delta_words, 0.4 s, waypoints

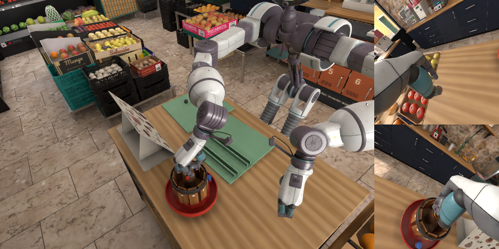R -59 725 503, 1 100 0, -89 1 -45, 0, tips 29 54 100, 26 57 152, 8 55 93. L 251 763 370, 0 100 0, 38 0 93, 12, tips 21 -35 153, 23 -81 155, 8 -54 92. Base. Camera 1806, -7 68 73, 99 10 0

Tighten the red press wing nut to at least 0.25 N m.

R left 45 away 32 tipnear 1t500501500i499503501m500500500 L left 1 close 1t500500500i500500500m500500500 B500500500
